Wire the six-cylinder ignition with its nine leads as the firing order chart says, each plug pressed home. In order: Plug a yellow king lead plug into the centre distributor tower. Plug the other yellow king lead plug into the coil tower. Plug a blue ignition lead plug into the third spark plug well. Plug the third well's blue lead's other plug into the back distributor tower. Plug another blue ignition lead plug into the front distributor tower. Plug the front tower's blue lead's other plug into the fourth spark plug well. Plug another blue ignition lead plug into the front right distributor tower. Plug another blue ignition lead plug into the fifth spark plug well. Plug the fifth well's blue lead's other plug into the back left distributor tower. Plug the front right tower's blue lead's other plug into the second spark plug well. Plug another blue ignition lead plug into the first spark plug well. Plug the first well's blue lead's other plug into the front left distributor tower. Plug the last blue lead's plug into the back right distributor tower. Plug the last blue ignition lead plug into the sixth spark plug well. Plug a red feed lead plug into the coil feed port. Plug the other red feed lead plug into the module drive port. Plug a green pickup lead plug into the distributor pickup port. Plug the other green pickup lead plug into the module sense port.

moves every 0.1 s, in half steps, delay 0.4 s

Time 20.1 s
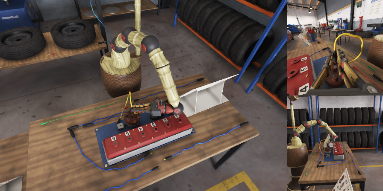C548 R493717416403519511512502599014e515627468

R495508497
R497508498
R497508501
R497508501
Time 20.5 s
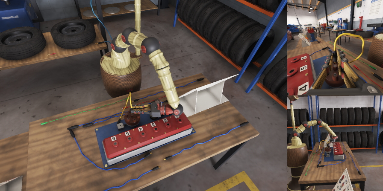C548 R493719416403519511512502599014e516629467

R496508502
R497508501
R496514502
R496518502
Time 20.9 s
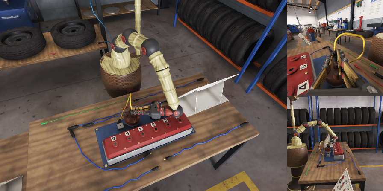C548 R493721415403519511512502599014e516631466

R496522502
R497498501501500498500
hold
hold
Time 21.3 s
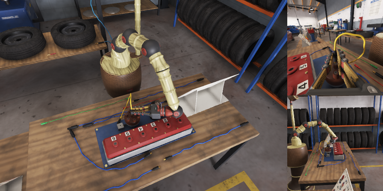C548 R493722415402518511511503599014e516632466

hold
hold
R496498502499500497500
hold
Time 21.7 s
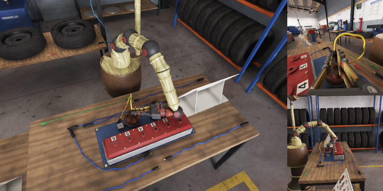C548 R493721415402517511512502599014e517633466

R495496504
R496494502501500498500
R501492503
R505492503
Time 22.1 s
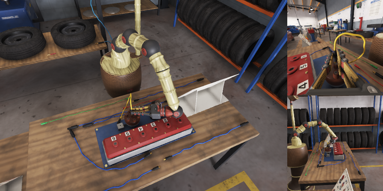C548 R493721415402518511512502599014e516632466

R503500502
R499506502
R497508501
R497508501
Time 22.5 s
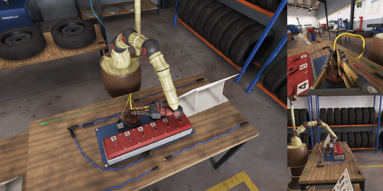C548 R493721415402519511512502599014e516631466

R499512502
R499512502
R499514502
R498514503
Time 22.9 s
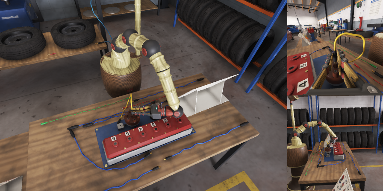C548 R494722415402518511512502599014e517632466

R498516503
R498518503
R499520502
R498520503
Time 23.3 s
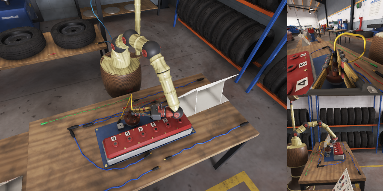C548 R494724415402517511512502599014e517634465

R497498501501500498500
R497498501501500496500
hold
R498498503
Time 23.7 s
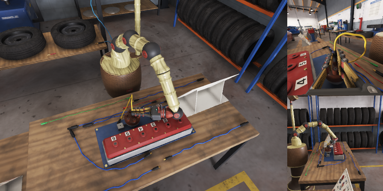C548 R494725415402516511511502599014e518636465

hold
hold
R498496503501500496500
R498492503
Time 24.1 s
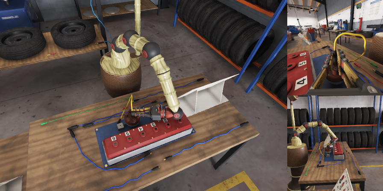C548 R494725415402517511512501599014e518636465

R499492504499500497500
hold
hold
R501496503
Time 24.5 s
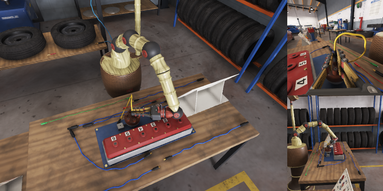C548 R493725415402519511511502599014e517635465

R501498503500500500510
R501498503500500500508
hold
hold
hold
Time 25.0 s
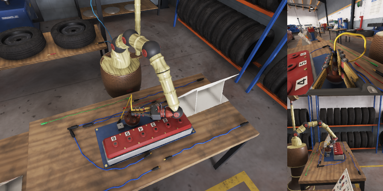C548 R493725415402519510511502599014e517634466

R499498502
hold
hold
hold
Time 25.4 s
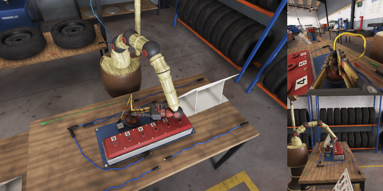C548 R494725415402519510511502599019e518634466

R521492497501502498500
R544484491501502496500
R561468473499506490500
R557454456499512483500
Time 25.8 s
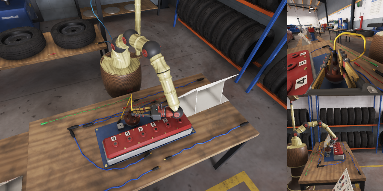C548 R494725415402519510511502599022e518634466

R525446443496518476500
R486448441495520471500
R455450444494522470500
R441454452492524471500
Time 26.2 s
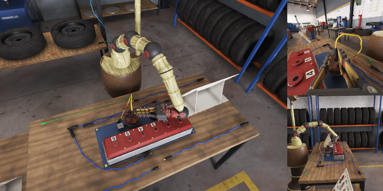C548 R504721411404523514514501599022e520636466

R435460465491526473500
R432464472491526473500
R429464480490526475500
R426466485489528476503
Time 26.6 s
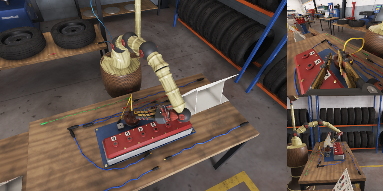C548 R501711399413542526529501596022e513632461

R426468490486528477500
R424468491488528478500
R426468493487528480500
R425470494487530480500
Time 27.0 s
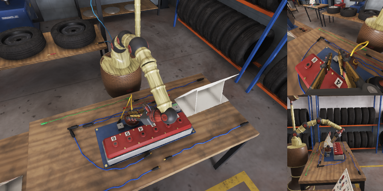C548 R487705394429559538547499588022e498623457

R426470497484530480500
R425468499483530482500
R426468500482528484500
R426470500482528484500
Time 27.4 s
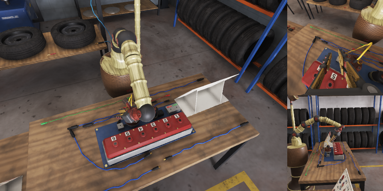C548 R472699392448573545564499577025e483614457

R426472500481530485500
R425472501483530486500
R432474501483528489500
R441476502485524490500
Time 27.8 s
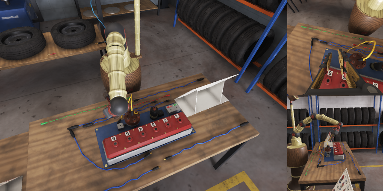C548 R456693391468584545579497562025e468606460

R457480503487518494500
R471486505491512496500
R488490504
hold
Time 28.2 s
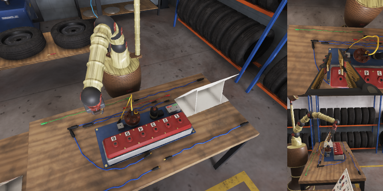C548 R442689390485591539589496544025e456599465

R501498503
hold
hold
hold
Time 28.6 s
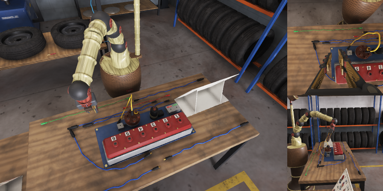C548 R436686390490593535592495538025e451596469

R502496504
R504496505
R504496505
hold
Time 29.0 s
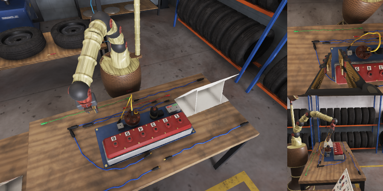C548 R436687390490593535592496538025e451596469

hold
hold
B499507500
B496519500
